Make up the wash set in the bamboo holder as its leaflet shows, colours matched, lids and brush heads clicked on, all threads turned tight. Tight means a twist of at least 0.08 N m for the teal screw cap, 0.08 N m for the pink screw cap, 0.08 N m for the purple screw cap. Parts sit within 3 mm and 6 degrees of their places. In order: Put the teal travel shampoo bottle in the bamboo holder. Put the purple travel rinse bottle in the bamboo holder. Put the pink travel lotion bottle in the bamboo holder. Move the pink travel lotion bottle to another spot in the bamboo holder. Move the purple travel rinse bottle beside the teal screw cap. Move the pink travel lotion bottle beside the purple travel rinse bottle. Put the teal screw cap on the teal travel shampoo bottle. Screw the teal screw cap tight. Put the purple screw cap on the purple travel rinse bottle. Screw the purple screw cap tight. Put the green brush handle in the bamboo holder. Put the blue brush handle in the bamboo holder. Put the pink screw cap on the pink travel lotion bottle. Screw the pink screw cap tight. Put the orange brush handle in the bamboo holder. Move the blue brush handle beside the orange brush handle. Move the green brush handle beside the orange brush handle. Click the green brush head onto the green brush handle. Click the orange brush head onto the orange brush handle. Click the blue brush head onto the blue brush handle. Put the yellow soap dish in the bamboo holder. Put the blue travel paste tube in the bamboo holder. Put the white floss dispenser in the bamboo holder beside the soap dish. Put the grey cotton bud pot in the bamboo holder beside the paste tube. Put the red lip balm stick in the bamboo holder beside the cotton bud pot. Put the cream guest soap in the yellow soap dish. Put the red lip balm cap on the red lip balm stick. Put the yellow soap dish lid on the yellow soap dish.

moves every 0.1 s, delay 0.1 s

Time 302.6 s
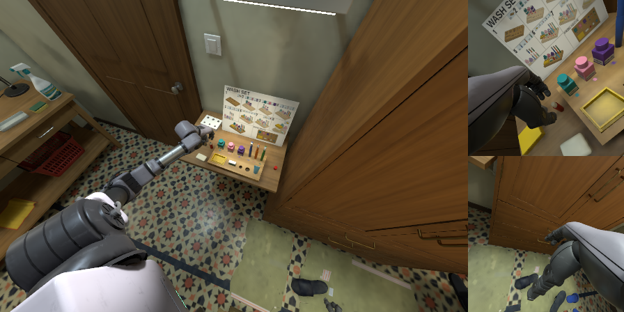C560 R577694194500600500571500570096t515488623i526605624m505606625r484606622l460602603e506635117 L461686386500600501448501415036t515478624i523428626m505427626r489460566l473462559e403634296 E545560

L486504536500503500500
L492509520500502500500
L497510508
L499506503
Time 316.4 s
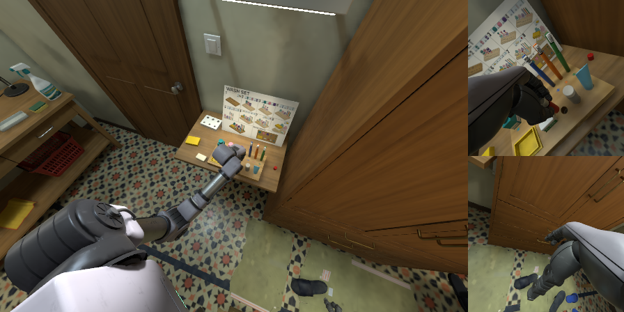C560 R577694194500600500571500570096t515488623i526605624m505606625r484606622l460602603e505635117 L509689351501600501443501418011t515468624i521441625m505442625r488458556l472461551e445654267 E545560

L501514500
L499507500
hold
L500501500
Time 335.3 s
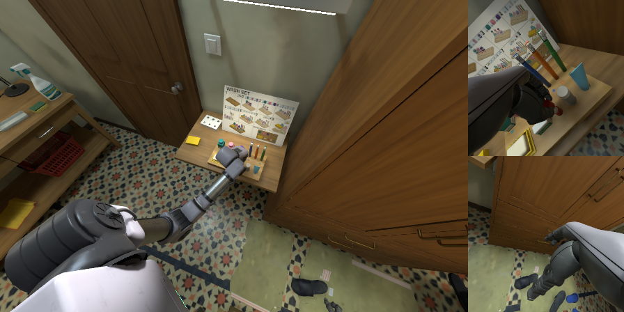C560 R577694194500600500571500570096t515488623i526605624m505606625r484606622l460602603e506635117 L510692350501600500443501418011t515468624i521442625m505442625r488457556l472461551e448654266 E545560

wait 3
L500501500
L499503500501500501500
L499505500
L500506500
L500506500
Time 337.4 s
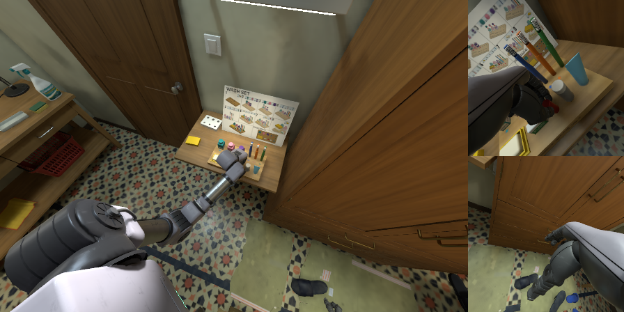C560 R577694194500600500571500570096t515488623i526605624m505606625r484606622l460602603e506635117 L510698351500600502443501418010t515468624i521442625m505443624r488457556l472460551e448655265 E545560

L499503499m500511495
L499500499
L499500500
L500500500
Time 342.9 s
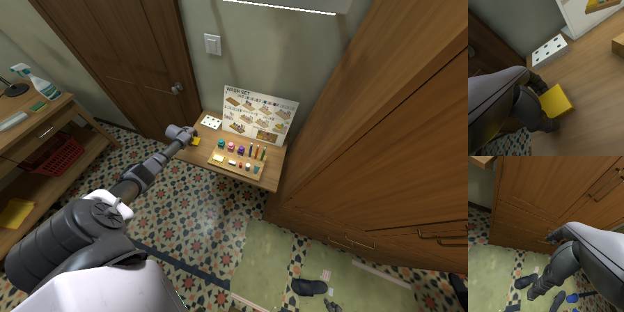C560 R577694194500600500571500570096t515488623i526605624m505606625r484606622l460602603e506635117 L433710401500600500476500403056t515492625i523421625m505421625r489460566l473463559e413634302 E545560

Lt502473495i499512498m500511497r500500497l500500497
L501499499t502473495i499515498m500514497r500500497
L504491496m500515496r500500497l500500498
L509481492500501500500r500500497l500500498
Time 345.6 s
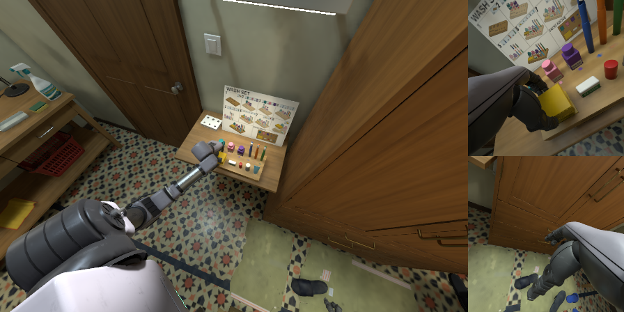C560 R577694194500600500571500570096t515488623i526605624m505606625r484606622l460602603e506635117 L477696363500600500463500407052t514488624i523421626m505421625r488457556l472460551e419650276 E545560

L500505500
L500505500
L500505500
L500505500
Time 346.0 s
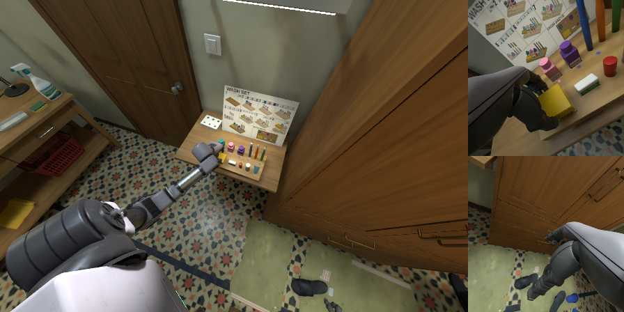C560 R577694194500600500571500570096t515488623i526605624m505606625r484606622l460602603e506635117 L477698363500600500462500407052t514488624i523421626m505421625r488457556l472460551e419650275 E545560

L500505500
L500505500
L500504500
hold
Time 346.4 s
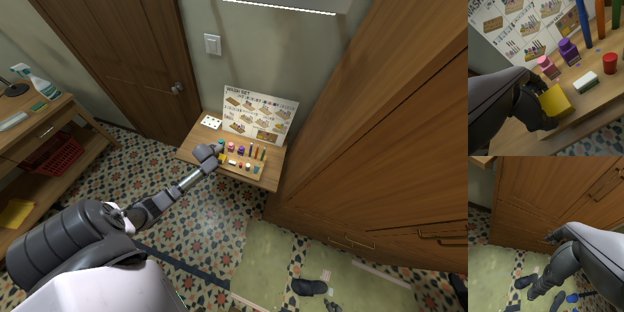C560 R577694194500600500571500570096t515488623i526605624m505606625r484606622l460602603e506635117 L477700363500600500462500407052t514488624i523421626m505421625r488457556l472460551e420650275 E545560

hold
hold
L500502500
L500505500
L500507499
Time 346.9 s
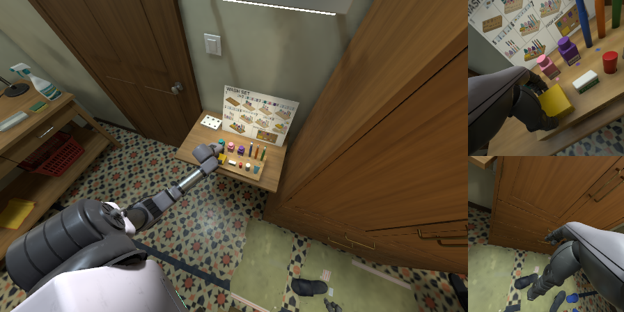C560 R577694194500600500571500570096t515488623i526605624m505606625r484606622l460602603e506635117 L477701363500600500462500407052t514488624i523421626m505421625r488457556l472460551e420651275 E545560

L499508499t504472495m500513497
L499508498500500500500
L499507498
L499503498
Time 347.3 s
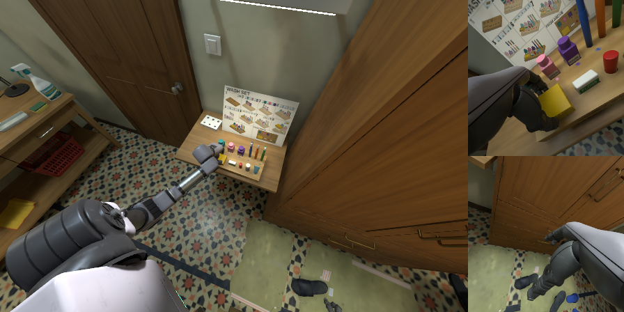C560 R577694194500600500571500570096t515488623i526605624m505606625r484606622l460602603e506635117 L477702364500600501462501408052t515489624i523422625m505422625r488457556l472460551e420651275 E545560

L499500498
L500500498
L500500499
hold
hold
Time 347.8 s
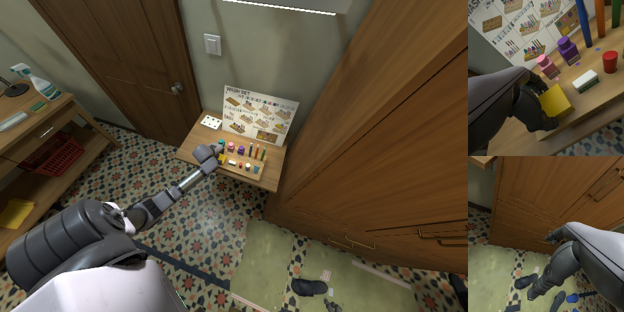C560 R577694194500600500571500570096t515488623i526605624m505606625r484606622l460602603e506635117 L477701363500600500462500407052t515489624i523421626m505421625r488457556l472460551e420651275 E545560

Lt501486499i500507499m500507499
L500500499500499500500t500501500i500501500m500501500
Li500499500m500499500
hold
Lt501500500i500499500m500499500
L500501500t500501500
Lt500505500i500495500m500495500
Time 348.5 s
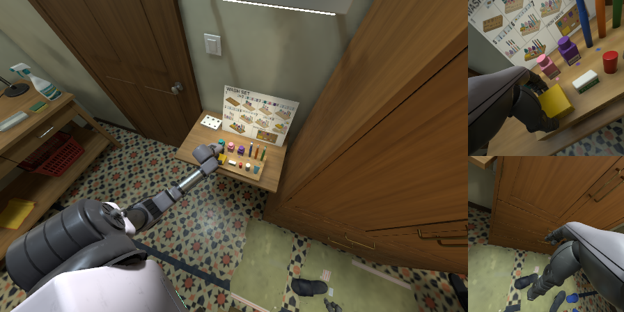C560 R577694194500600500571500570096t515488623i526605624m505606625r484606622l460602603e506635117 L477701363500600500463500407057t515491624i524419626m505419626r488457556l472460551e420651274 E545560

L500500500t500505500i501492500m500492500r500502504l500501504
Lt500503500i501494500m500494500r500501505
Lt501500500i500498500m500498500r500501505l500501504
L500498500t500499500r500501505l500501504
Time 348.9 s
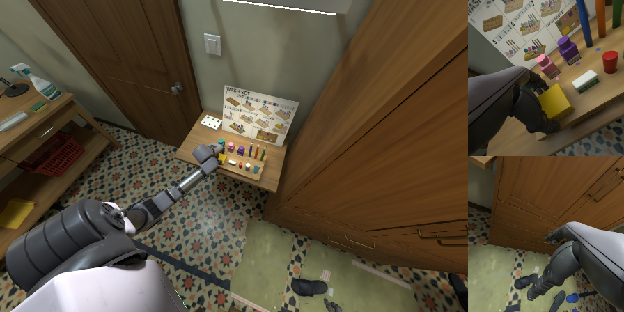C560 R577694194500600500571500570096t515488623i526605624m505606625r484606622l460602603e506635117 L477701363500600500463500407068t515495624i524412626m505412626r488458560l473461554e420651274 E545560

L500488499r500501505l500501504
L500475497r500501504l500501503
L501459490
L501449482
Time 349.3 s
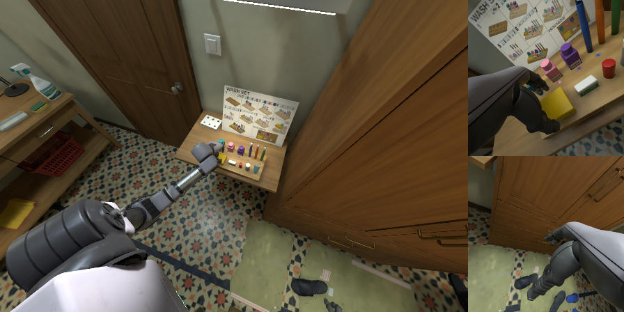C560 R577694194500600500571500570096t515488623i526605624m505606625r484606622l460602603e506635117 L477694362500600501463501407067t515494624i524412626m505412626r489459566l473462559e418650275 E545560

L502444475
L502442472
L502441471
L502443471
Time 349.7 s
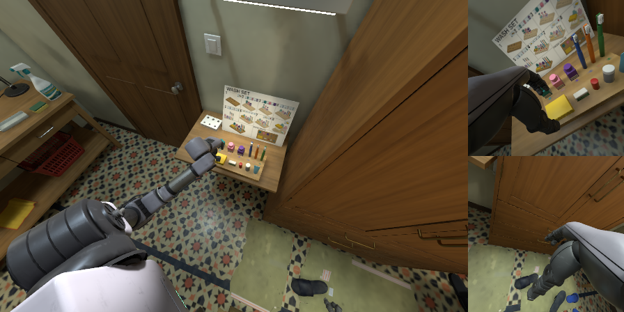C560 R577694194500600500571500570096t515488623i526605624m505606625r484606622l460602603e506635117 L478671352500600501463501407067t515494624i524412626m505412626r489460566l473462559e413648275 E545560

L502446472
L503455475
L502471482
L501487488
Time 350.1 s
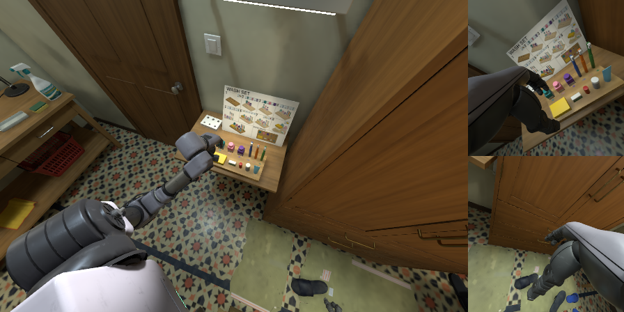C560 R577694194500600500571500570096t515488623i526605624m505606625r484606622l460602603e506635117 L479651341501600501463501407067t515494624i524412626m505412626r489460566l473462559e416649276 E545560

L500497494
L501499497
hold
hold
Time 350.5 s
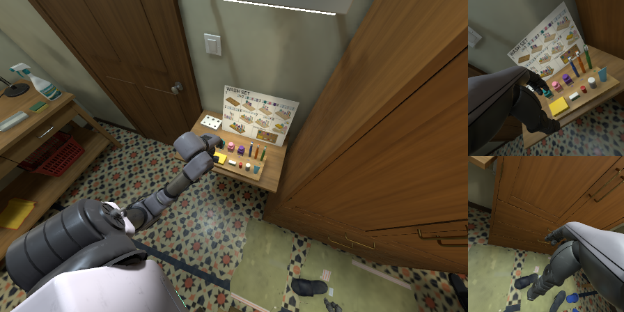C560 R577694194500600500571500570096t515488623i526605624m505606625r484606622l460602603e506635117 L479649339500600501463501407067t515494624i524412626m505412626r489460566l473462559e419650275 E545560

hold
hold
hold
hold
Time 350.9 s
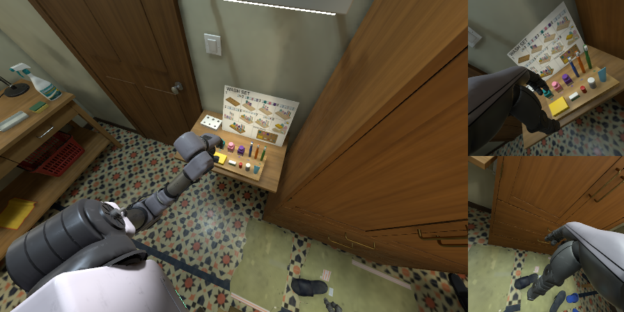C560 R577694194500600500571500570096t515488623i526605624m505606625r484606622l460602603e506635117 L479649339500600500463500407067t515494624i524412626m505412626r489460566l473462559e419650275 E545560

hold
hold
hold
hold
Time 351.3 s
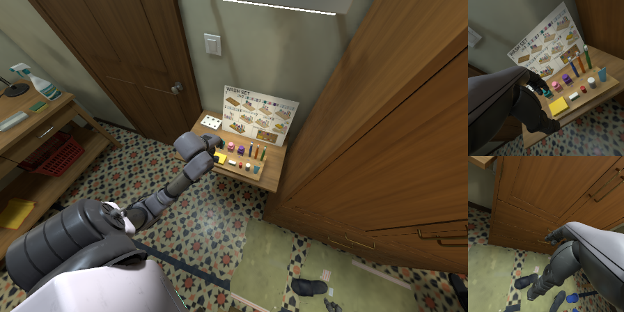C560 R577694194500600500571500570096t515488623i526605624m505606625r484606622l460602603e506635117 L479649339500600500463500407067t515494624i524412626m505412626r489460566l473462559e419650275 E545560

done
